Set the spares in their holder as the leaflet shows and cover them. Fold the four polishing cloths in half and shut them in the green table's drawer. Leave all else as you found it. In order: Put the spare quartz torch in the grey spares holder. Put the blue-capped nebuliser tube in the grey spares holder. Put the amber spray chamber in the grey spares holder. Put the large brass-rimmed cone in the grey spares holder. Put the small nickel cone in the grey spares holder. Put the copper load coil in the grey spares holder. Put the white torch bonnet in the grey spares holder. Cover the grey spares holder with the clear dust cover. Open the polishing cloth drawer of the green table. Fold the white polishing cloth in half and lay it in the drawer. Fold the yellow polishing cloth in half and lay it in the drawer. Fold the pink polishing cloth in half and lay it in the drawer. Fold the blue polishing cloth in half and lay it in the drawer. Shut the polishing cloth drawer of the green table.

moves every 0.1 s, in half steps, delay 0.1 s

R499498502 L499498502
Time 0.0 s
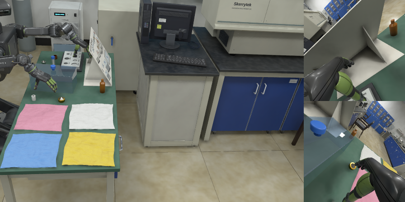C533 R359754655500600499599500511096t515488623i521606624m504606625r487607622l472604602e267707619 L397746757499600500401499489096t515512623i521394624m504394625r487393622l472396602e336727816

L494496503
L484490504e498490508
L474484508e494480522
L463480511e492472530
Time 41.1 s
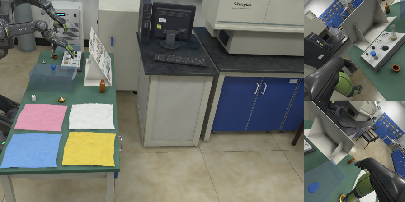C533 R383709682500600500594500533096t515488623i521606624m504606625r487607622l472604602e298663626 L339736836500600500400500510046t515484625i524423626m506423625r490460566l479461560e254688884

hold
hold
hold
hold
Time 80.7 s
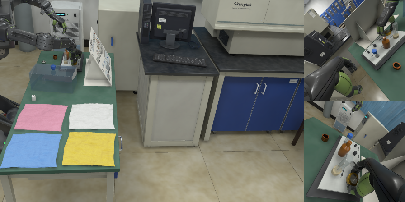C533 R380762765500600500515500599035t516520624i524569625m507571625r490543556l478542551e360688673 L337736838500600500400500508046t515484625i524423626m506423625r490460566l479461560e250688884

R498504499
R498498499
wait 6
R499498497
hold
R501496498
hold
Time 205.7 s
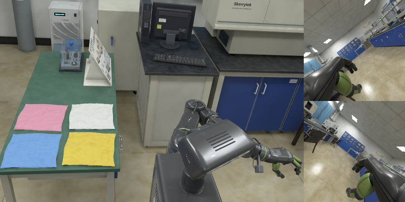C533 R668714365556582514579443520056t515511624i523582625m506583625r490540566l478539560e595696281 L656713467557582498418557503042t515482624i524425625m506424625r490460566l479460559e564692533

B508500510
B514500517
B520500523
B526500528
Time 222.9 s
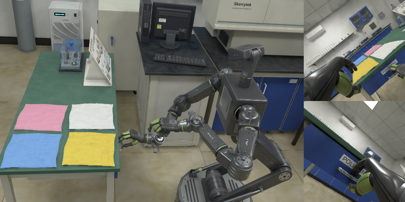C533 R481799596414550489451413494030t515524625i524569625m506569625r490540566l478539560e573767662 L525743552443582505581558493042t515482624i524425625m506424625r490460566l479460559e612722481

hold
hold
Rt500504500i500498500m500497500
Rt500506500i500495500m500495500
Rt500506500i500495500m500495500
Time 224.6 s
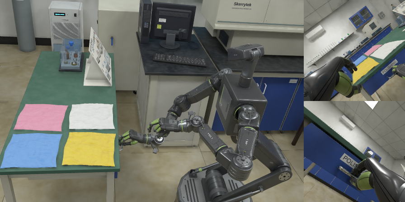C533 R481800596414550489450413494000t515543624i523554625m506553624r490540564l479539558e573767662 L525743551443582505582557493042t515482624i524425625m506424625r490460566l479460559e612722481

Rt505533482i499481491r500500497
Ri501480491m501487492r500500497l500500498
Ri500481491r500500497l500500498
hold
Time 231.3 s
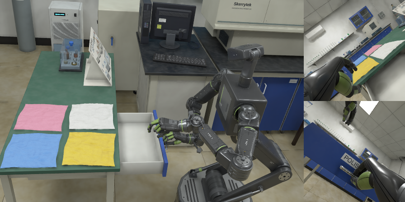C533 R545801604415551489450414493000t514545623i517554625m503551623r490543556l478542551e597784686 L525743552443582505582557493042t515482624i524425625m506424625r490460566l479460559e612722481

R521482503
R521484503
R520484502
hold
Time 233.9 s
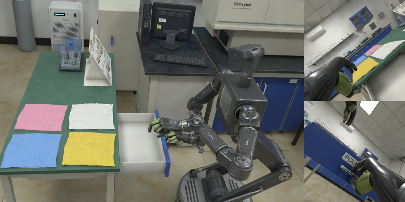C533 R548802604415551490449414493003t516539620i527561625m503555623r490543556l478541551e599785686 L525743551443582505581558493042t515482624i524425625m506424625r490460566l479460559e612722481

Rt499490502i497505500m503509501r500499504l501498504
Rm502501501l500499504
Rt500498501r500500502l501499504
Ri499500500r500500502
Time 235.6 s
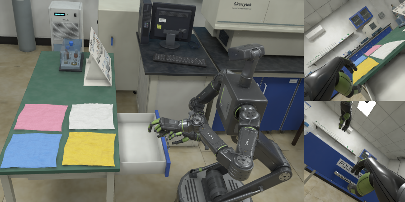C533 R556795605414549489451413494035t515522625i524571626m506572625r490540566l479539559e602786688 L525743552443582505581558493042t515482624i524425625m506424625r490460566l479460559e612722481

hold
hold
R499498502
hold
R499494502e494494499 L501494503
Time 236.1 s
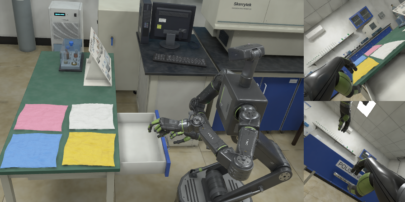C533 R558794605414549489451413494036t515521625i524572626m506572625r490540566l479539559e603786688 L525743552443582505581558493042t515482624i524425625m506424625r490460566l479460559e612722481

R499482502e495480497 L501480503e500482500
R501466503e497466498 L501464503e500466500
R501452503e498460499 L501452503e500458500
R499448502e500460500 L499448502e500458500
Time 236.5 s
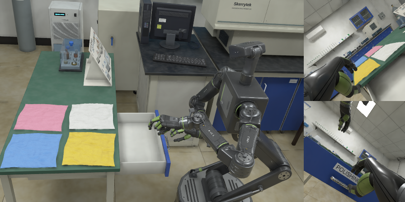C533 R558788605414549489451413494036t515521625i524572626m506572625r490540566l479539559e602782688 L525738552443582505581558493042t515482624i524425625m506424625r490460566l479460559e612718481

R499454502e501460498 L499452502e500458500
R501462503e501460498 L501462503e500460500
R502472501e501460498 L501472503e503464499
hold
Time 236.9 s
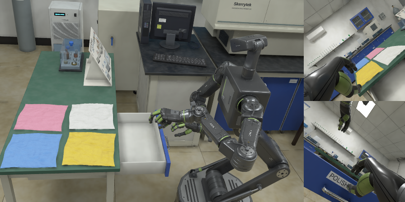C533 R558780605414549489451413494036t515521625i524572626m506572625r490540566l479539559e602773688 L525729552443582505581558493042t515482624i524425625m506424625r490460566l479460559e612709481

hold
R501500503 L502500501
hold
hold
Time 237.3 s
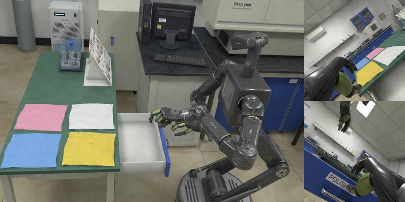C533 R558778605414549489451413494036t515521625i524572626m506572625r490540566l479539559e602770688 L525728551443582505581558493042t515482624i524425625m506424625r490460566l479460559e612707481

R496490507501500498500 L499498509499500497500
R492482514500500496500t500499500i499501500m500501500 L495500516i500499500
R487474522501500491500 L492502525499500495500
R483466529502498489500t500498500i500502500m500502500 L490506533501500491500t500501500m501499500
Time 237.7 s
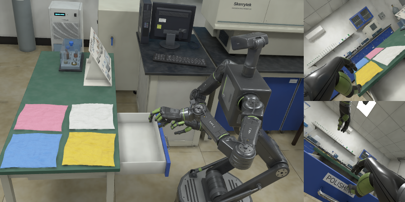C533 R557776607415552489449414494037t514521625i524573626m506573625r490540566l479539559e601769689 L525728553444583505582556492042t515482624i524424625m506424625r490460566l479460559e610707482

R477458535503498488500m500501500 L487508539499500490500
R472456539502498485500t501498500i500502500m500502500 L486508540497498489500i500499500m500499500
R471456541503498483500e476462541 L486510543498498487500t500501500
R470456543503498483500t500498500i500502500m500502500 L485510545500500488500t500501500i500499500m500499500
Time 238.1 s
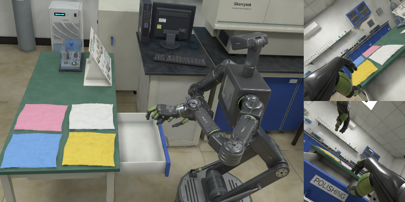C533 R552769614420559489441419492040t515519625i524574626m506574625r490540566l479539559e598764698 L522730560450587504586550492044t515483624i524424625m507424625r490460566l479460559e600708487

R468458544504498481500 L485508545500500488500
R468462544502500480500t500498500i500502500m500501500 L486508543500498488500t500501500i500499500m500499500
R465466544502500480500m500501500 L486508543500498488500e453496540
R464470546502500480500t500498500m500501500 L486510543498500487500t500501500i500499500m500499500e457492538
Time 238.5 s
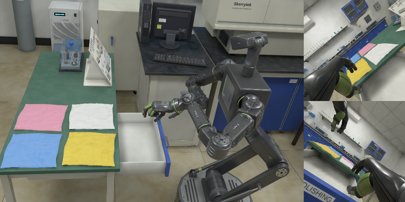C533 R545760624431572489429430489044t515517625i524577626m506576626r490540566l479539559e594755707 L519733571459591503591541493046t515484624i524423625m506422625r490460566l479460559e589708495

R461472547503500479500 L486508543498500487500t500501500e459494539
R461474547503500479500i500501500m500501500 L487508541500500488500t500501500i500499500m500499500e462498541
R461474547503500479500 L487508541500500488500t500501500e465498540
R459476546503500479500t500499500i500501500m500502500 L486508540499498490500t500501500i500499500m500499500e466498543
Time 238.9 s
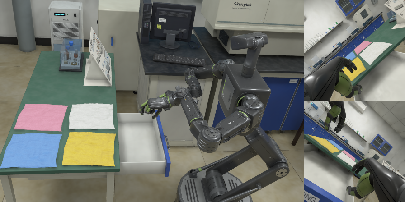C533 R537754634443582491419442487047t515516625i524578626m506578626r490540566l479539559e591743716 L516736580469595503595532493048t515484624i524422625m506421625r490460566l479460559e580707503

R458478545504500477500m500501500 L487510541499498490500t500501500e468498544
R458478545504500477500t500498500i500501500m500501500 L487510541500500488500t500501500i500499500m500499500
R458480545503500479500 L487510541500500488500
R458482545503500479500i500502500m500501500 L486508540500500488500t500501500i500499500m500499500
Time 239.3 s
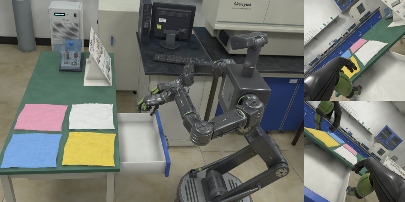C533 R528750644458590494411457486049t515514625i524579626m506579626r490540566l479539559e590731724 L513739589477597502597523494050t515485624i524421625m506420625r490460566l479460559e573707513

R456482544504500477500 L486510540500500488500
R456484544504500477500t500499500m500501500 L486510540500500488500t500502500i500499500m500499500
R456486544503502479500m500501500 L486510540500498488500t500501500
R454488543503502479500t500499500i500501500m500501500 L487508541498498487500t500501500i500499500m500499500
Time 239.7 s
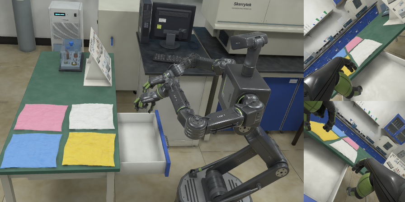C533 R518747654474596496405474485051t515514625i524580626m506580626r490540566l479539559e589722727 L509742599486599501599514494052t515487624i524420625m506420625r490460566l479460559e567707523

R453488540503500479500 L487508541499500490500
R453490540503500479500t500499500m500501500 L487510539499500490500t500501500i500499500m500499500
R458494536505500480500 L487510534499500490500
R466496531503500483500 L490506529501500491500e490492536
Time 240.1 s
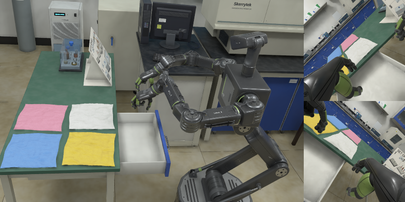C533 R508746664491600498402490485053t515513625i524581626m506581626r490540566l479539559e586718726 L506744608495600500600505494053t515487624i524419625m506419625r490460566l479460559e563707534

R475496523503500488500 L494504522501500494500
R484494516502500492500 L496502514500500496500
R493496508 L500500507
R499498502
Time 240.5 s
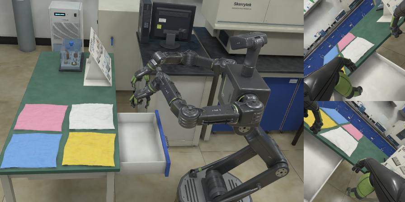C533 R503745669500600500401500484053t515512625i524581626m506581626r490540566l479539559e582717723 L505746612500600500600500494054t515488624i524419625m506418625r490460566l479460559e562706541

hold
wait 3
R502498497 L502496497
R503498495
hold
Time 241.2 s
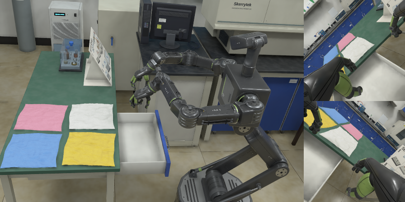C533 R503746669499600500401499484053t515512625i524581626m506581626r490540566l479539559e582717723 L505745612500600500600500494054t515488624i524419625m506418625r490460566l479460559e562706541

hold
hold
L501498498 B502500500
B509500501
B518501503
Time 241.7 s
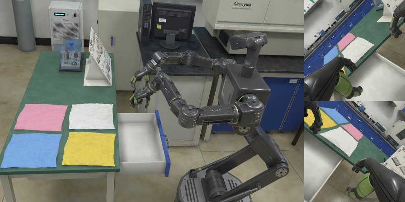C533 R503745668499600500401499484053t515512625i524581626m506581626r490540566l479539559e582717723 L504745612500600500600500494054t515488624i524419625m506418625r490460566l479460559e561706541

R497500498501500498500 B528501505
B536501506
B543501506
R498500499 B548502507
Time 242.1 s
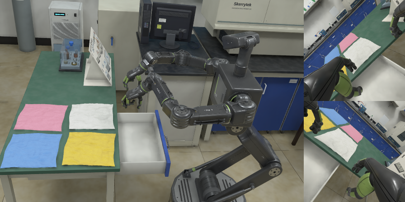C533 R489745665500600500401500483053t515512625i524581626m506581626r490540566l479539559e569717721 L491745609500600500600500496054t515488624i524419625m506418625r490460566l479460559e551706539

B553502508
B555502509
B555502509
B554502508
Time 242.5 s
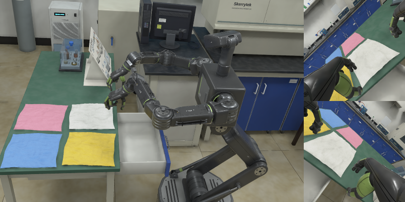C533 R464746659500600500402500480053t515512625i524581626m506581626r490540566l479539559e544717717 L468746603500600500600500498054t515488624i524419625m506418625r490460566l479460559e530706534

B552502508
B547502507
B541501507
B535501505
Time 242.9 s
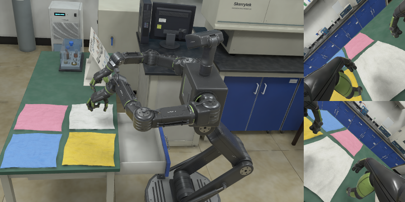C533 R441746653500600500402500478053t515512625i524581626m506581626r490540566l479539559e519717712 L446746597500600500600500500054t515488624i524419625m506418625r490460566l479460559e510706529

B526501504
B517501503
B508500502
hold
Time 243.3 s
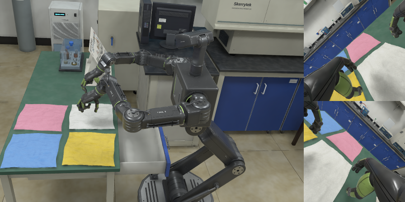C533 R430746649500600500403500477053t515512625i524581626m506581626r490540566l479539559e506716710 L436746593500600500600500502054t515488624i524419625m506418625r490460566l479460559e499706526

hold
hold
hold
hold
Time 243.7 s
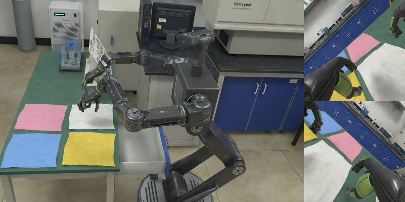C533 R431745650500600500403500477053t515512625i524581626m506581626r490540566l479539559e505717710 L437745594500600500600500502054t515488624i524419625m506418625r490460566l479460559e498706526

hold
hold
hold
R504504498 L504504498
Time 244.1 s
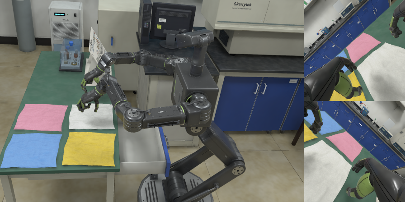C533 R431746649500600500403500477053t515512625i524581626m506581626r490540566l479539559e505717709 L436745594500600500600500502054t515488624i524419625m506418625r490460566l479460559e498706526

R502510497 L504512498
R502518497 L504520498
R504526498 L505526499
R506532497 L507534500500498500500
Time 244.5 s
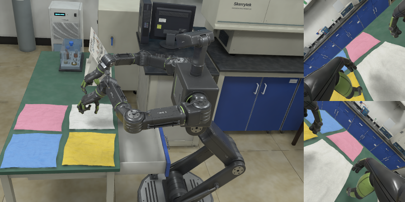C533 R431749649500600500403500477053t515512625i524581626m506581626r490540566l479539559e505718709 L437749594500600500600500502054t515488624i524419625m506418625r490460566l479460559e499707526

R506534497 L507538500
R505536496500502500500 L507540500
R505538496 L508540498
R505538496 L508540498
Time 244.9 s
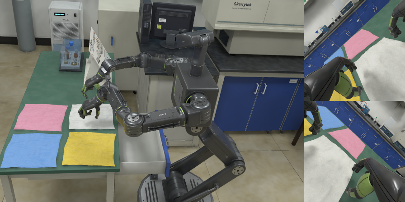C533 R431757649500600500402500478053t515512625i524581626m506581626r490540566l479539559e506721710 L438758594500600500600500503054t515488624i524419625m506418625r490460566l479460559e499712526

R505536496 L506538497500498500500
R505532496 L505534499e503512499
R505528496 L505530499
R504520498 L505522499
